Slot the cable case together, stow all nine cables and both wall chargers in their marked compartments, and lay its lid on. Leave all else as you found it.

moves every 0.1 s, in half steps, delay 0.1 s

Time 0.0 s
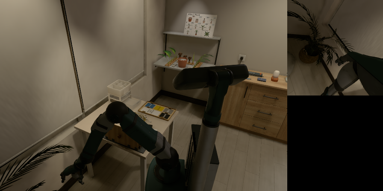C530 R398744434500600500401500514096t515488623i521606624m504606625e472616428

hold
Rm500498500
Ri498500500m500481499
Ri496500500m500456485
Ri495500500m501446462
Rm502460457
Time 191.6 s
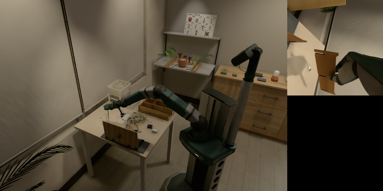C530 R421736613476565572403489478000t515539624i516553625m506545563e526657546

B518499487
R500498497 B510499491
hold
hold
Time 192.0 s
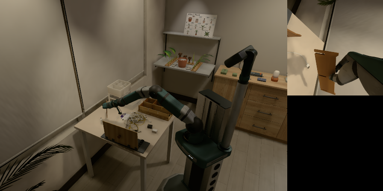C530 R418736615478565573403489481000t515539624i516553625m506545563e522657545

hold
hold
hold
hold
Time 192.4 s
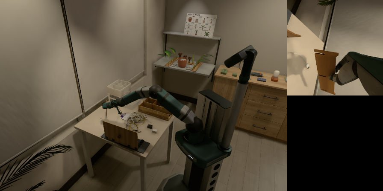C530 R418736615478565573402489481000t515539624i516553625m506545563e522657546

R500500500
hold
hold
hold
R548502515500506500500 B500500500
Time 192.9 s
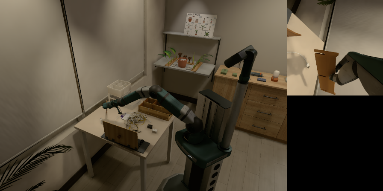C530 R418736616478565573402489481000t515539624i516553625m506545563e522657546

R594504529501510499500
R621504537501514499500
R622506538500514497500
R622508538500516497500
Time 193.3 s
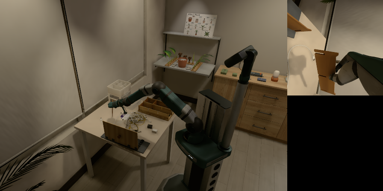C530 R434737620483564575402489487000t515539624i516553625m506545563e528650547

R624506540500516497500
R625506541500518497500
R622506541500518497500
R622506541500518497500
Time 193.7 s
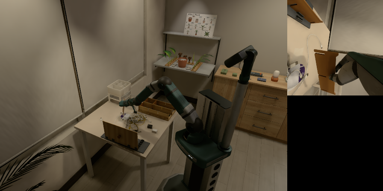C530 R458738628492564576400490498000t515539624i516553625m506545563e538642549

R621506540500518497500
R621506540500518497500
R618506540500520497500
R615504539501520499500
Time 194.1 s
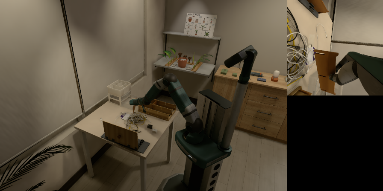C530 R485740636504564577401492512000t515539624i516553625m506545563e549636552

R615506539500520497500
R615506539500520497500
R614504538500520497500
R615504537500520497500
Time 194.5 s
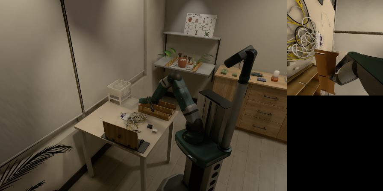C530 R506740643514564576403493524000t515539624i516553625m506545563e555635554

R615504537500520497500
R614506538501520499500
R609508536501520499500
R595516531500518497500
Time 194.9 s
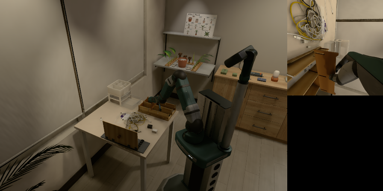C530 R531742651527563573408494539000t515539624i516553625m506545563e565634558

R574520523500514497500
R544516514
hold
hold
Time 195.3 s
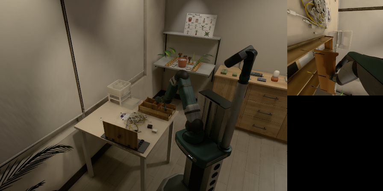C530 R544745654533563570411495546000t515539624i516553625m506545563e568636561

hold
hold
R501500501
B494500500
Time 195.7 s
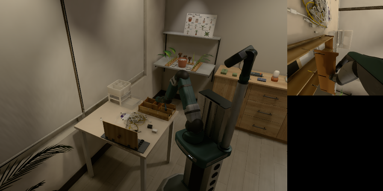C530 R544745655533563570411495546000t515539624i516553625m506545563e568636561

B488500500
B487500498
hold
hold
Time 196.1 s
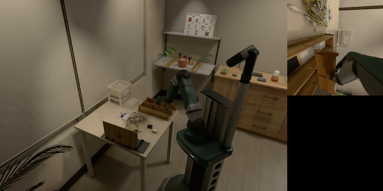C530 R548745657533563570411495546000t515539624i516553625m506545563e571636564

Rt502511496
hold
hold
hold
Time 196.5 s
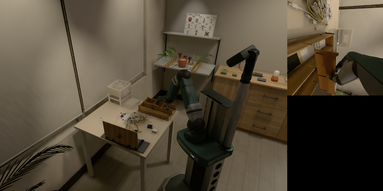C530 R548745657534563570412495547000t516539624i516553625m506545563e571636563

hold
hold
R489498491500500506500
R476498484501500510500
